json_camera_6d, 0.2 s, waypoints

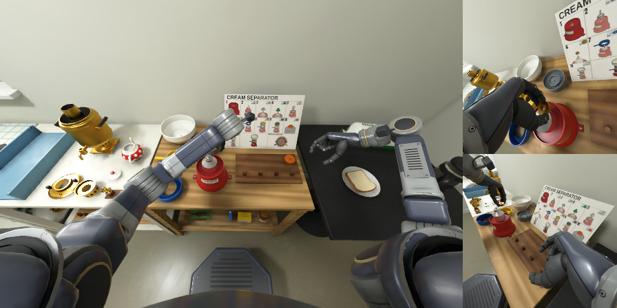R 341 7 599, -49 74 46, -52 -67 53, 32, tips 15 14 124, 15 79 125, 6 44 74, -10 40 66, -21 39 60. L -56 -36 648, 1 61 80, 55 66 -51, 23, tips 15 -25 124, 23 -63 126, 6 -61 126, -10 -42 58, -22 -41 52. Base. Head 0 52. Camera 711, 0 -61 -79
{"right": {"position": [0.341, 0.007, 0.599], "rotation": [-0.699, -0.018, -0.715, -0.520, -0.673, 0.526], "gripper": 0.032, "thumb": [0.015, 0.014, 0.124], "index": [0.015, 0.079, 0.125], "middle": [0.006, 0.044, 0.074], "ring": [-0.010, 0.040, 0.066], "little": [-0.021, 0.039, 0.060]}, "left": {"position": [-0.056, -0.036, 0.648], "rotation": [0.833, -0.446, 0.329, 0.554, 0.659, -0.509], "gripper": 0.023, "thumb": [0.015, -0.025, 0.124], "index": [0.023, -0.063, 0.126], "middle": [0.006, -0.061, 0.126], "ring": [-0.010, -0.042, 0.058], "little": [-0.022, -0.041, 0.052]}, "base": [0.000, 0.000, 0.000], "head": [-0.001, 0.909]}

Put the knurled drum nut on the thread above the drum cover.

{"right": {"position": [0.341, 0.007, 0.599], "rotation": [-0.699, -0.018, -0.715, -0.520, -0.673, 0.526], "gripper": 0.032, "thumb": [0.015, 0.014, 0.124], "index": [0.015, 0.079, 0.125], "middle": [0.006, 0.044, 0.074], "ring": [-0.010, 0.041, 0.066], "little": [-0.021, 0.039, 0.059]}, "left": {"position": [-0.075, -0.027, 0.640], "rotation": [0.750, -0.529, 0.396, 0.661, 0.594, -0.459], "gripper": 0.008, "thumb": [0.015, -0.032, 0.123], "index": [0.023, -0.060, 0.125], "middle": [0.006, -0.058, 0.124], "ring": [-0.010, -0.042, 0.058], "little": [-0.021, -0.041, 0.053]}, "base": [0.000, 0.000, 0.000], "head": [0.002, 0.908]}
